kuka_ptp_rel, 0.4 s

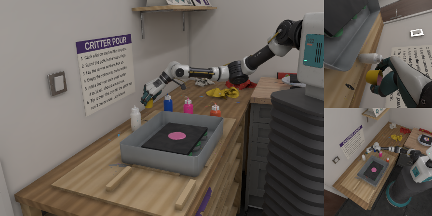R joints 14 51 82 49 -49 -51, 524 -596 145, 32 -52 -79, 84 54 -1, 40, tips 15 17 124, 24 73 125, 7 72 125, -10 43 56, -22 42 50. Torso joints 445. Base. Camera 847 756 568, -27 -91 -32, -95 30 -4

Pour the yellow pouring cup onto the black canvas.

PTP_REL {A1 3.44, A2 -6.64, A3 -13.53, A4 2.12, A5 7.44, A6 -14.38}
GRIP(25.2)
